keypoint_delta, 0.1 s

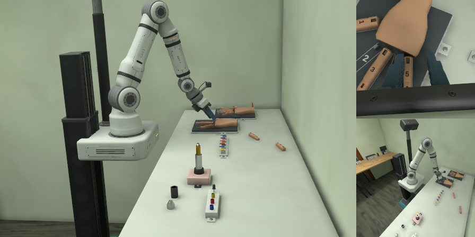R 147 500 1966, 55 81 21, 36 -1 -93, 32. Base. Camera 581, -1 25 97, 100 4 0

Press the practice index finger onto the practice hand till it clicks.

R521494475495496509506493514 B500500500
